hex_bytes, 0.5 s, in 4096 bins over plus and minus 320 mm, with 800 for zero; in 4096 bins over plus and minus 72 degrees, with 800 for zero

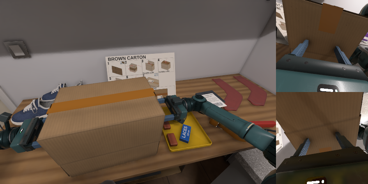R 72 397 379, -98 0 -22, 22 1 -98, 88. L -299 397 287, 97 0 24, 24 1 -97, 88. Base. Head -12 38. Camera 553, 0 62 79, 100 0 0

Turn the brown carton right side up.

6F980980F7FB8048B134990980381580080275532A800800800800800
